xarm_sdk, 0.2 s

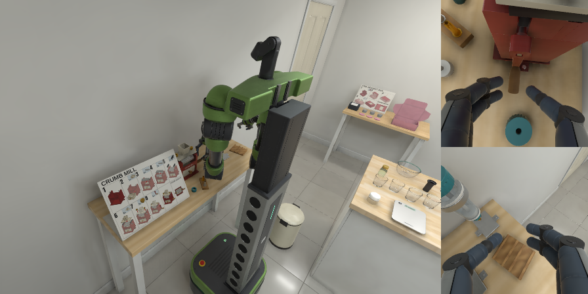R 371 -470 197, 49 -41 -77, -64 -77 -1, 36, tips 0 -27 145, 12 26 146, -12 26 146. L 435 -73 76, 0 42 -91, 100 1 0, 34, tips 0 26 146, 12 -25 147, -12 -25 146. Base. Camera -432 884 981, 50 -68 -53, -76 -64 11
right.set_servo_cartesian([371.3, -469.6, 196.8, -179.6, -39.9, -40.3])
right.set_gripper_position(242)
right.move_thumb(0.0, -27.3, 145.3)
right.move_index(11.5, 25.9, 146.4)
right.move_middle(-11.5, 25.6, 146.3)
left.set_servo_cartesian([434.5, -73.5, 75.7, 179.7, -24.8, 91.0])
left.set_gripper_position(228)
left.move_thumb(0.0, 25.9, 145.7)
left.move_index(11.5, -25.1, 146.6)
left.move_middle(-11.5, -24.9, 146.3)
base.move(0.0, 0.0, 0.0)

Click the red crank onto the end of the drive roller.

right.set_servo_cartesian([371.3, -470.0, 196.6, -179.6, -40.0, -40.3])
right.set_gripper_position(241)
right.move_thumb(0.0, -26.5, 144.7)
right.move_index(11.5, 25.5, 145.7)
right.move_middle(-11.5, 25.7, 146.3)
left.set_servo_cartesian([434.2, -91.7, 127.1, 180.3, -24.8, 91.2])
left.set_gripper_position(339)
left.move_thumb(0.0, 34.3, 145.7)
left.move_index(11.5, -33.4, 146.6)
left.move_middle(-11.5, -33.3, 146.3)
base.move(0.0, -0.1, 0.0)
